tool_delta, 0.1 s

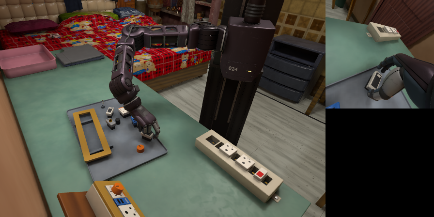R -34 527 578, 0 100 1, 88 0 -47, 53, tips 13 8 104, 20 74 106, 5 72 105, -9 34 55, -18 33 50. Base. Camera 568, 3 58 81, 100 -4 0

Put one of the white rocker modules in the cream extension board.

R500500504500500500491t500505500i500496500m500495500r500500500l500500500 B500500500
